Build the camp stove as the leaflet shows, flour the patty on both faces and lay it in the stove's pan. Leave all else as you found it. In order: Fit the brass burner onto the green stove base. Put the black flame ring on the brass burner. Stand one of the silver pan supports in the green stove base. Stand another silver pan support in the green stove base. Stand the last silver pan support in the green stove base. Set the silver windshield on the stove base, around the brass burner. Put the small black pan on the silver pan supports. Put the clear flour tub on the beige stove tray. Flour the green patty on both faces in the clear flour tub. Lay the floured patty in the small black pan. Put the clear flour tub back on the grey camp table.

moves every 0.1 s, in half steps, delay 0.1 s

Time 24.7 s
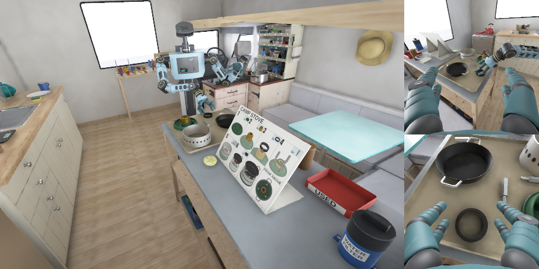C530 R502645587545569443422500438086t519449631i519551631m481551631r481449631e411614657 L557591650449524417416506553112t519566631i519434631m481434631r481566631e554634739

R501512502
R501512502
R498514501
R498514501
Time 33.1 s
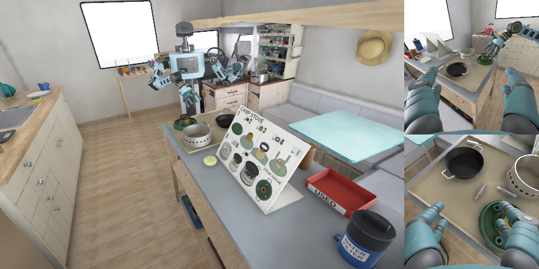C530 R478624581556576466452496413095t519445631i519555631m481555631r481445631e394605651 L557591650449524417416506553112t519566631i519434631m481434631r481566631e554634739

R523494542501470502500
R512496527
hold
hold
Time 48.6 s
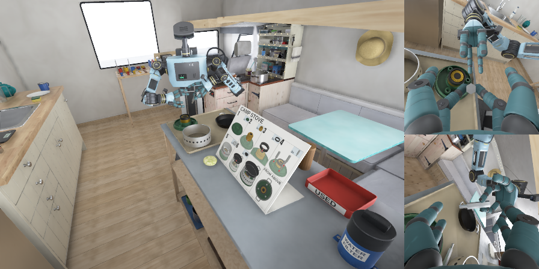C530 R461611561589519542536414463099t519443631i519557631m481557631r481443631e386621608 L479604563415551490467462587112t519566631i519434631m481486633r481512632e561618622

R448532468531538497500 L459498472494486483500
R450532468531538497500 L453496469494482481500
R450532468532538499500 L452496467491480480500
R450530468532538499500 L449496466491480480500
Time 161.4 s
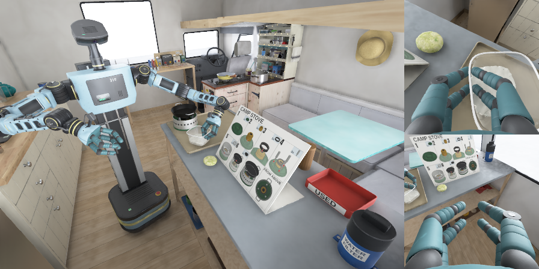C530 R411597403584553490488500401020t518482631i519519631m481518631r481482631e290576425 L496645490450571450422488561000t519507629i519492631m481493631r481508631e461598562

Lm500502497r500494496
Li500508495m500504497r500493496
Li500512494m500507497r500492496
Lt500514503i500493498m500492499r500507499
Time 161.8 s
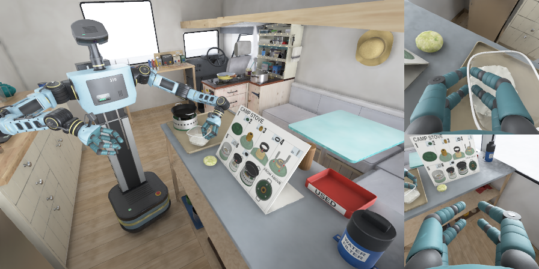C530 R411597403584553490488500401020t518482631i519519631m481518631r481482631e290576425 L496645490450571450422488561000t519504628i519489631m481491630r481507630e461598562

Lt500521503m500493499
Lt500520502i500493498m500493498r500507498
Lt500517501i500490501m500490501r500510500
Lt500503500i500495502m500494502r500508502
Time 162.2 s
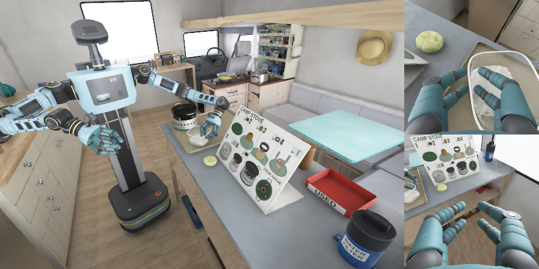C530 R411597403584553490488500401020t518482631i519519631m481518631r481482631e290576425 L496645490450571450422488561021t519522631i519484629m481486629r481512629e461598562

Lt500496500i500497502
Lt500493500i500500502m500499502r500502503
Lt500494500i500501501r500500501
hold
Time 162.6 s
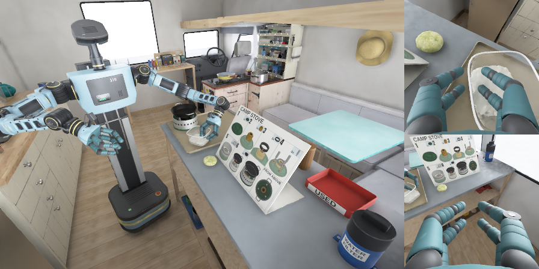C530 R411597403584553490488500401020t518482631i519519631m481518631r481482631e290576425 L496645490450571450422488562028t519523631i519479631m481480630r481520630e461598562

hold
hold
R491514504502502505500 L496474502
R485530505503504512500 L498448501
R475552507505506520500 L509424500501492497500
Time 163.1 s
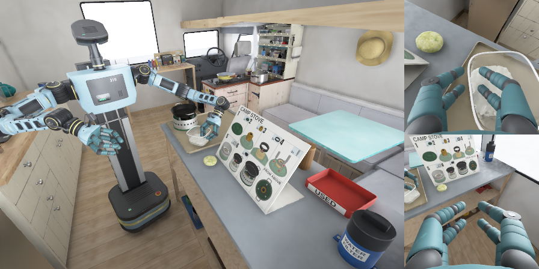C530 R410598403584554490488500401020t518482631i519519631m481518631r481482631e289576425 L496644490450571450422488562024t519520631i519480631m481480631r481519631e461598563

R467570510508508527500 L522416501500484496500
R462582513508508532500 L543424503501472493500
R458590514509510535500 L558438502502462490500
R457594513510510537500 L567462503501456488500
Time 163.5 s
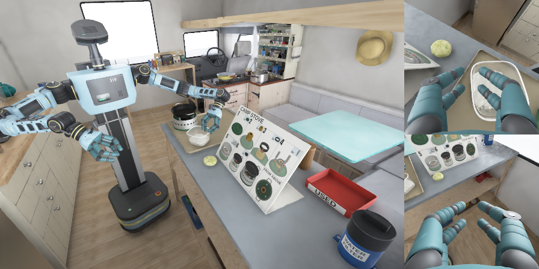C530 R406608404575565489484502401020t518482631i519519631m481518631r481482631e289576425 L500632490456572447417490555024t519520631i519480631m481480631r481519631e463595566

R457592513510510537500 L569482502501452488500e505486520
R459590512509510535500 L569504502501452488500
R461582511508508532500 L566520501503454488500
R467568510506508528500 L555526501501462488500
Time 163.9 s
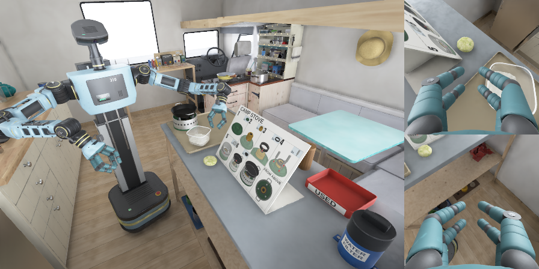C530 R399624406560579490478504403020t518482631i519519631m481518631r481482631e290578425 L512628490475575439405494532024t519520631i519480631m481480631r481519631e464592569

R475550507505506522500 L542524501502470490500
R485530505 L525516502
L512508501500490496500
hold
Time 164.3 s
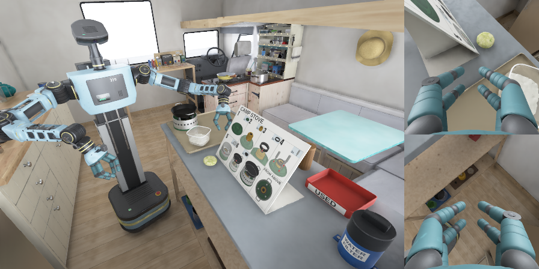C530 R394634407548587490474504404020t518482631i519519631m481518631r481482631e292580425 L520632490491577437401499514024t519520631i519480631m481480631r481519631e463593570

R496500502
L496498502
R498500501
hold
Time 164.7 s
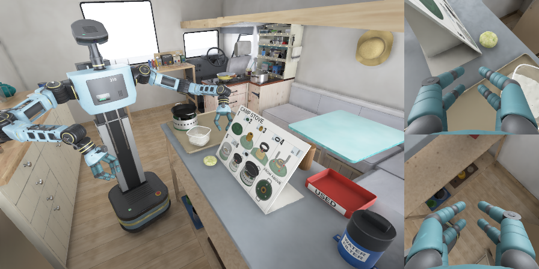C530 R394635407548587491474504404020t518482631i519519631m481518631r481482631e292580425 L521632490493577436401500512024t519520631i519480631m481480631r481519631e463593571

hold
hold
R499498503
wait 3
R498496501e505490498 L498494501
R498486501e505480498 L498484501e502484495
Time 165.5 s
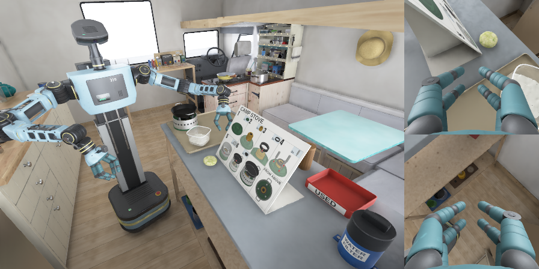C530 R394635408548587491474504404020t518482631i519519631m481518631r481482631e292580425 L521632490493577436401500512024t519520631i519480631m481480631r481519631e463593571

R498470501e504466498 L498468501e502468495
R498452501e504454498 L496450502e502454495
R498436501e504444498 L496436502e502444495
R498428501e504438498 L496430502e503438497
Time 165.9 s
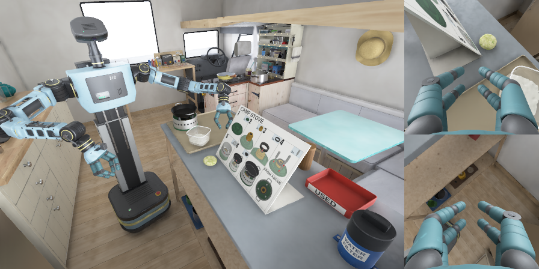C530 R394631407548587491474504404020t518482631i519519631m481518631r481482631e292575425 L521628490493577436401500512024t519520631i519480631m481480631r481519631e463589571

R498434501e504440498 L496434502e502440495
R498438501e504442498 L496436502e502440495
R498442501e502442499 L496440502e502442495
R498442501e502444499 L498442501e502442495
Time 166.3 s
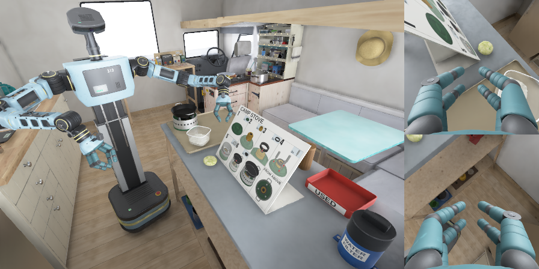C530 R394620407548587491474504404020t518482631i519519631m481518631r481482631e292565425 L521617490493577436401500512024t519520631i519480631m481480631r481519631e463579571

R496446502e502446499 L498446501e501444493
R496448502e504446500 L496450502e499446494
R498458501e504452500 L496458502e499452494
R498474501e504468500 L496474502e499470494
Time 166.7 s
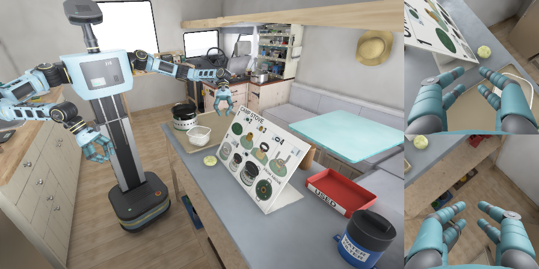C530 R394610408548587491474504404020t518482631i519519631m481518631r481482631e292556425 L521607490493577436401500512024t519520631i519480631m481480631r481519631e463570571

Le501486493
hold
hold
hold
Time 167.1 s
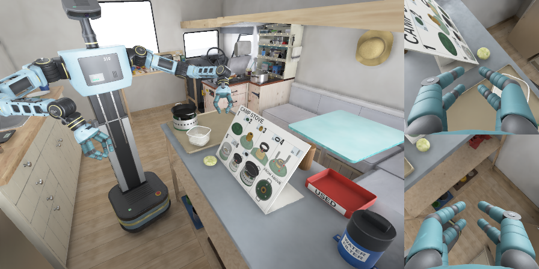C530 R394608407548587491474504404020t518482631i519519631m481518631r481482631e292552425 L521605490493577436401500512024t519520631i519480631m481480631r481519631e463566571

hold
L496496502 B501499503
B504495514
B510490531
B515485548
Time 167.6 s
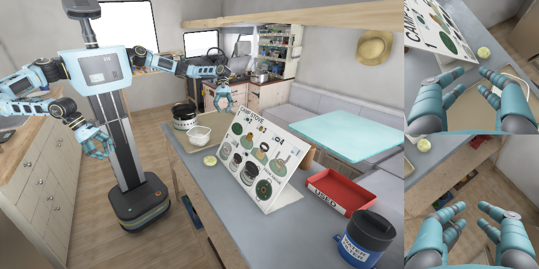C530 R396607408548587491475504403020t518482631i519519631m481518631r481482631e294552423 L522604492494577436400500510024t519520631i519480631m481480631r481519631e462566572

B518481558
B519480560
R496498500 B518482556
B515486546
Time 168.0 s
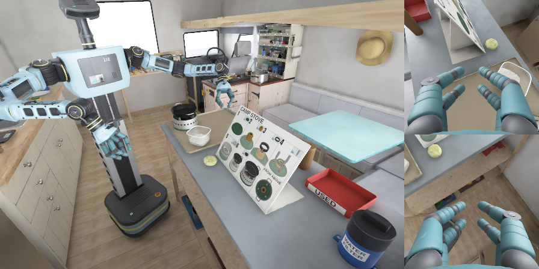C530 R417608407549587499491504400020t518482631i519519631m481518631r481482631e313552406 L526605511504577436400500494024t519520631i519480631m481480631r481519631e455566580

B509490531
B504496514
B503496512
B507492525
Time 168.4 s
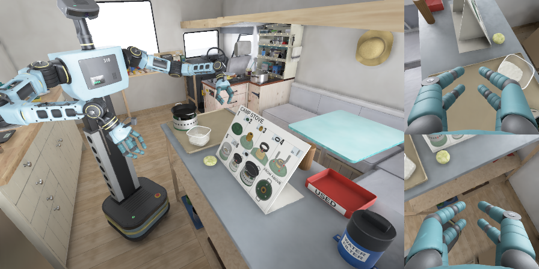C530 R429608409548587504501504400020t518482631i519519631m481518631r481482631e326551397 L528605523511577437401500484024t519520631i519480631m481480631r481519631e449566585

B513486544
B517483555
B518481559
B517482557
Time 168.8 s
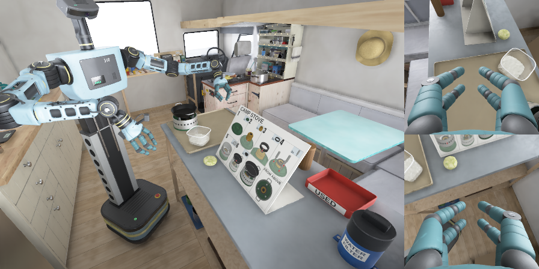C530 R443607413548587510513504401020t518482631i519519631m481518631r481482631e342552389 L527604538518577438404500472024t519520631i519480631m481480631r481519631e443566590

B514485547
B509490531
B504495515
B503497512
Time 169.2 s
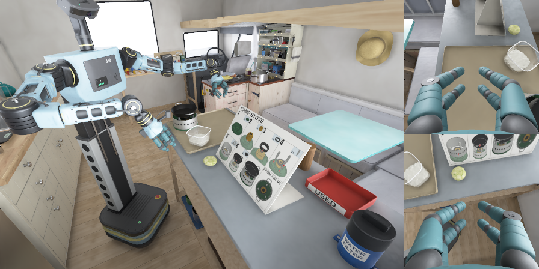C530 R459608419546587517527504404020t518482631i519519631m481518631r481482631e362551381 L525604555527577442409500459024t519520631i519480631m481480631r481519631e433566595

B507493525
B512487543
B516483555
B518482559
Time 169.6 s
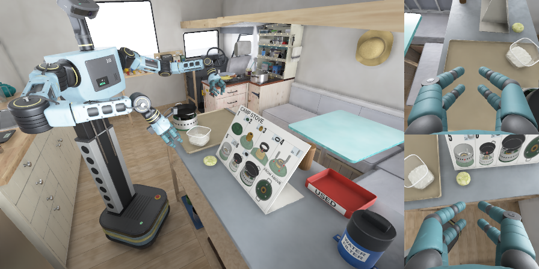C530 R467607425544587520535504406020t518482631i519519631m481518631r481482631e374551379 L522604566531577444412500452024t519520631i519480631m481480631r481519631e428566597

B517483557
B514486548
B510491533
B505496516
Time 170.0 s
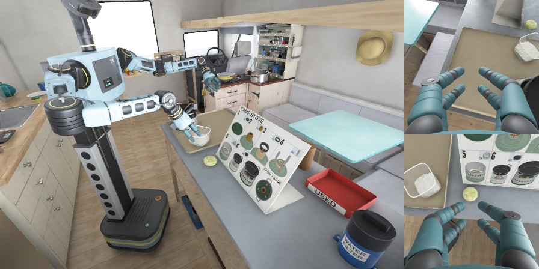C530 R484608436540587527550504413020t518482631i519519631m481518631r481482631e400551376 L515604584540577450422500438024t519520631i519480631m481480631r481519631e416566601

B503497512
B507493524
B513487541
B518483554
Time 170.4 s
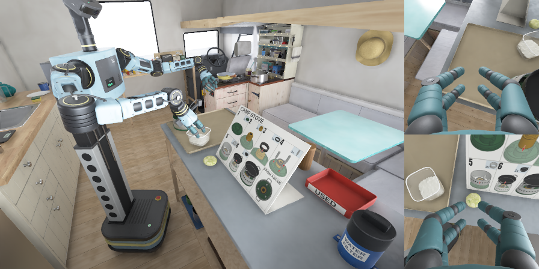C530 R489607442539587529555504417020t518482631i519519631m481518631r481482631e409551377 L510604592543577452426500433024t519520631i519480631m481480631r481519631e412566602

B520482560
B519483558
B516485549
B511490535
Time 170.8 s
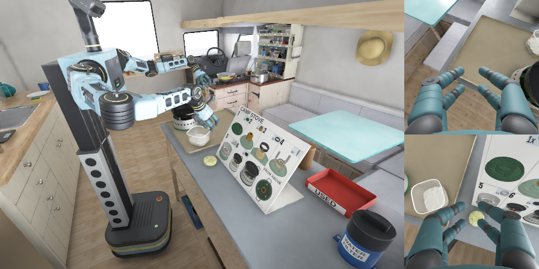C530 R505608458533587536569504427020t518482631i519519631m481518631r481482631e436552380 L500605609550577461438500421024t519520631i519480631m481480631r481519631e401566602

B505495517
hold
hold
hold
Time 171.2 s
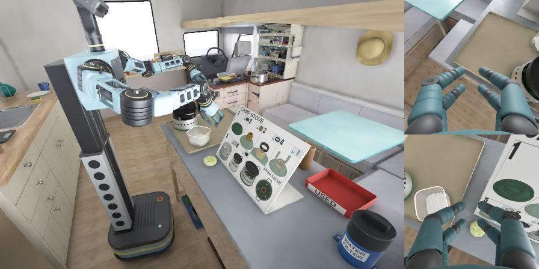C530 R509607465530587538573504432020t518482631i519519631m481518631r481482631e446551382 L494604616553577464444500417024t519520631i519480631m481480631r481519631e395566602

hold
hold
hold
hold
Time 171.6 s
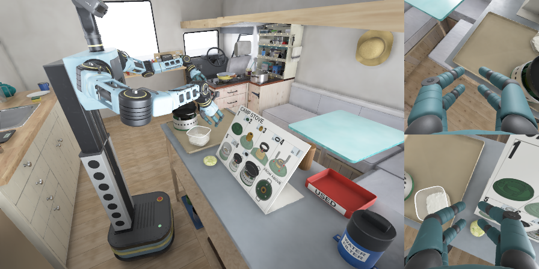C530 R509607465530587538573504432020t518482631i519519631m481518631r481482631e446551383 L494604615553577464444500417024t519520631i519480631m481480631r481519631e396566602

hold
R492518493495502504500
R486540484487504510500
R478570475480508518500
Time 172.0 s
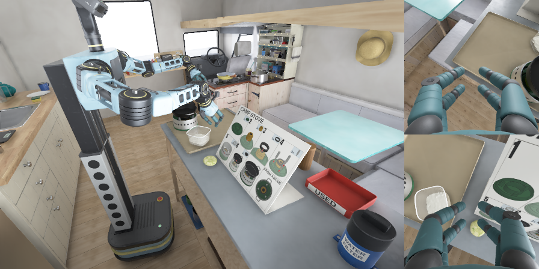C530 R508608465530588537573504432020t518482631i519519631m481518631r481482631e446552383 L494604615553577464444500417024t519520631i519480631m481480631r481519631e396566602

R471590469474510525500
R467604465468512527500
R463610462467512530500
R465610461467512528500e522526545
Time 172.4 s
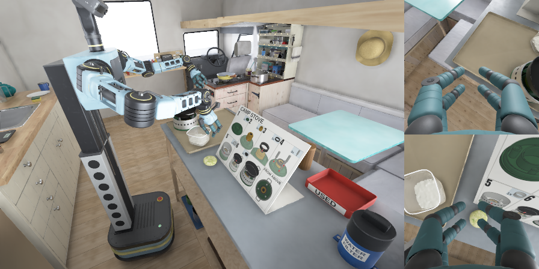C530 R504622460520595524569504428020t518482631i519519631m481518631r481482631e448555386 L494604615553577464444500417024t519520631i519480631m481480631r481519631e396566602

R466606463468510527500
R471588469473508523500
R476566476480506518500
R485538485487504510500
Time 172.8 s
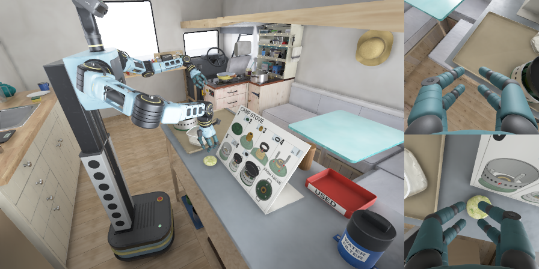C530 R499640454505600506564501423020t518482631i519519631m481518631r481482631e451560393 L494604615553577464444500417024t519520631i519480631m481480631r481519631e396566602

R491518491
hold
hold
hold
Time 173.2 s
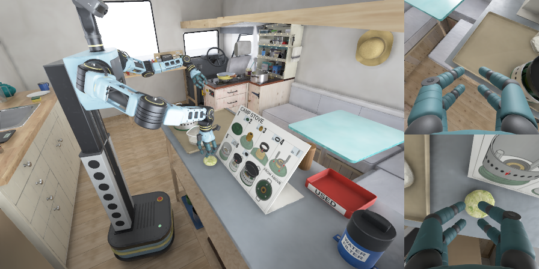C530 R497645452500600500563500422020t518482631i519519631m481518631r481482631e452562396 L494604615553577464444500417024t519520631i519480631m481480631r481519631e396566602

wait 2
Rt500491500i500513500m500513500r500491500
Ri500519502m500519502
Ri500519502m500519502
Ri500519500m500519500
Ri500518499m500519499
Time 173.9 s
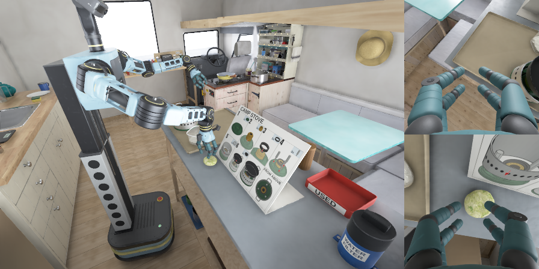C530 R497645452500600500563500422043t518474631i519533633m481533633r481474631e452562396 L494604615553577464444500417024t519520631i519480631m481480631r481519631e396566602

Ri500516499m500516499
Ri500512499m500512499
Ri500509499m500509499
Ri500507499m500508499
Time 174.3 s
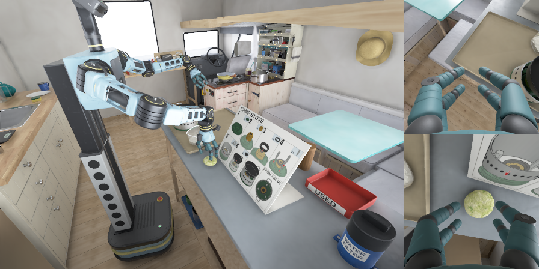C530 R497645452500600500563500422062t518473631i519551632m481551632r481473631e452562396 L494604615553577464444500417024t519520631i519480631m481480631r481519631e396566602

Ri500506500
Ri500505500m500506500
Ri500505500m500505500
Ri500505500m500504500
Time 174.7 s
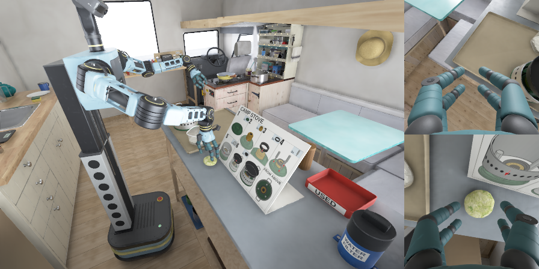C530 R497645452500600500563500422069t518473631i519558632m481559631r481473631e452562396 L494604615553577464444500417024t519520631i519480631m481480631r481519631e396566602

hold
R499508498
R499520498
R500534500
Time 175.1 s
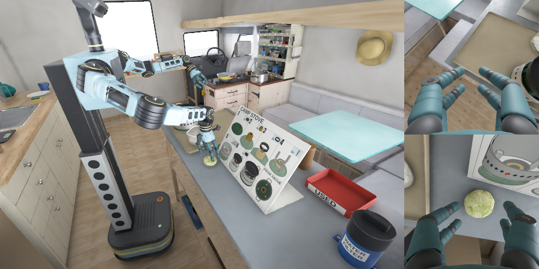C530 R497645452500600500563500422074t518473631i519563631m481563631r481473631e452562396 L494604615553577464444500417024t519520631i519480631m481480631r481519631e396566602

R500540500
R499542498
R499538498500502500500
R497528497
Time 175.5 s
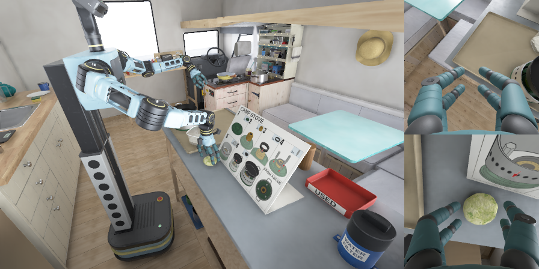C530 R497651452500600500563500422074t518473631i519564631m481563631r481473631e452565398 L494604615553577464444500417024t519520631i519480631m481480631r481519631e396566602

R497516499
hold
hold
hold
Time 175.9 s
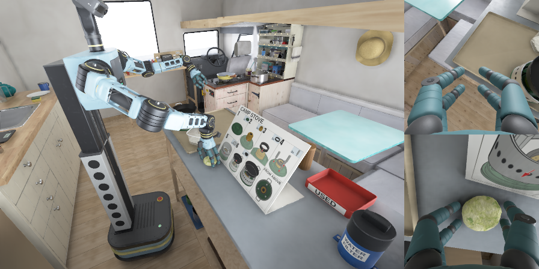C530 R497655452500600500562500421074t518473631i519564631m481563631r481473631e452567400 L494604615553577464444500417024t519520631i519480631m481480631r481519631e396566602

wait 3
Rt500516500i500496500m500494500r500509501
Rt500517500i500495500
Ri500495500m500494500r500509501
Ri500494501m500493501r500511500
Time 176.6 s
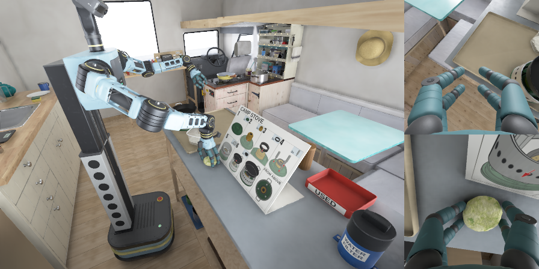C530 R497655452500600500562500421058t518486631i519560632m481558631r481479632e452567400 L494604615553577464444500417024t519520631i519480631m481480631r481519631e396566602

Ri500493500m500492500r500510499
Ri500493500r500511499
Ri500494500m500493500r500511498
Ri500493500m500493500r500505499
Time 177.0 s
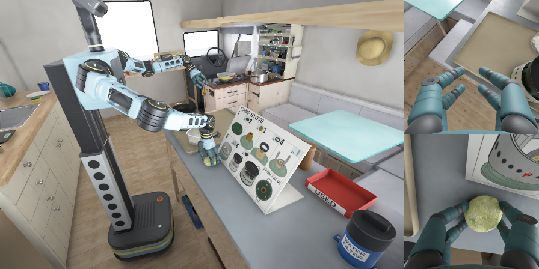C530 R497655452500600500562500421050t518489631i519554632m481553631r481488632e452567400 L494604615553577464444500417024t519520631i519480631m481480631r481519631e396566602

Ri500493500
Ri500493500m500494500r500500499
hold
Ri500495500
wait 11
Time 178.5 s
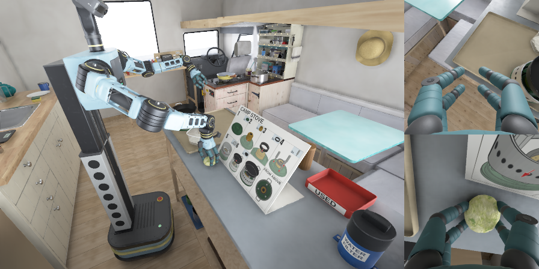C530 R497655452500600500562500421043t518489631i519548631m481548631r481489631e452567400 L494604615553577464444500417024t519520631i519480631m481480631r481519631e396566602

hold
R497480499
R496460502
R494436511502496499500
R491420528503492501500
R483412554501488502500e518466510
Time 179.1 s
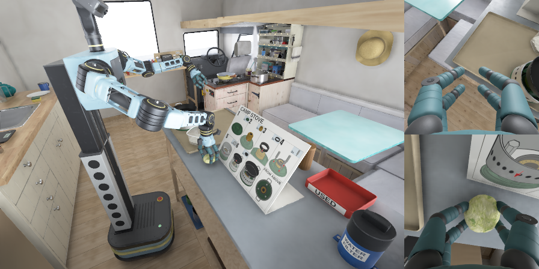C530 R497650453500600500562500422043t518489631i519548631m481548631r481489631e452565398 L494604615553577464444500417024t519520631i519480631m481480631r481519631e396566602

R476412579501482502500
R471428601500478500500
R466450614500474500500
R463472622500472500500
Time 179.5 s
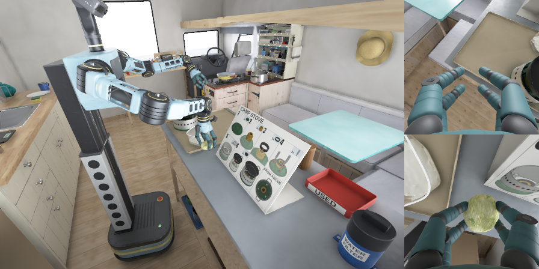C530 R494636464500600501569500428043t518489631i519548631m481548631r481489631e455560401 L494604615553577464444500417024t519520631i519480631m481480631r481519631e396566602

R461486627500470500500e525502599
R463494626500470500500
R464498619500472500500
R468498600502476499500
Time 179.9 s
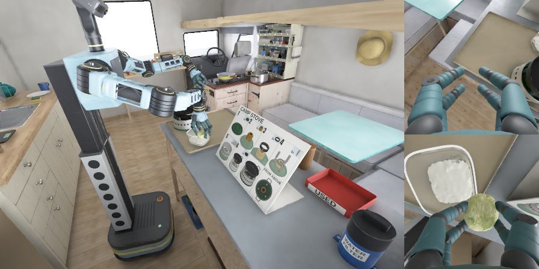C530 R488633486500600500580500440042t518489631i519548631m481548631r481489631e459560416 L494604616553577464444500417024t519520631i519480631m481480631r481519631e396566602

R475498575502482499500
R483498545
hold
hold
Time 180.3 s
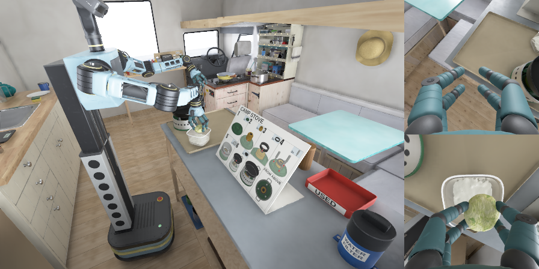C530 R484633500500600500587500450042t518489631i519547631m481547631r481489631e460561429 L494604616553577464444500417024t519520631i519480631m481480631r481519631e396566602

hold
hold
hold
hold
R499522498
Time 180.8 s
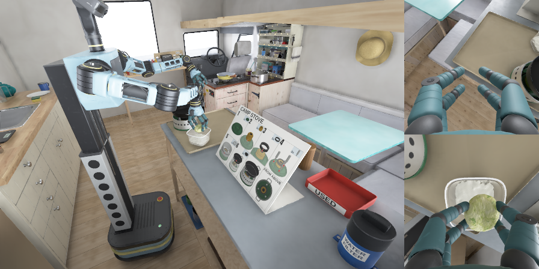C530 R484633501500600500587500450042t518489631i519547631m481547631r481489631e460562429 L494604616553577464444500417024t519520631i519480631m481480631r481519631e396566602

R499546498
R499568498
R499576498
R498570496
